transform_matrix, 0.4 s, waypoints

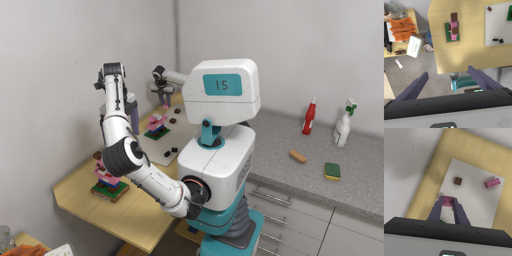R 603 -537 115, 8 -34 -94, -98 -21 -1, 30. L 331 173 379, 0 0 -100, 0 -100 0, 128. Base. Camera -286 838 1004, 39 -74 -55, -89 -46 0
right matrix: 0.197 -0.977 0.081 0.603 -0.917 -0.213 -0.337 -0.537 0.346 -0.008 -0.938 0.115; gripper: 0.030
left matrix: 1.000 0.002 0.000 0.331 0.002 -1.000 -0.001 0.173 0.000 0.001 -1.000 0.379; gripper: 0.128
base: 0.000 0.000 0.000

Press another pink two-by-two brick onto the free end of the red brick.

right matrix: -0.098 -0.995 -0.035 0.577 -0.933 0.104 -0.345 -0.436 0.347 -0.001 -0.938 0.154; gripper: 0.020
left matrix: 1.000 0.002 0.000 0.331 0.002 -1.000 -0.002 0.173 0.000 0.002 -1.000 0.379
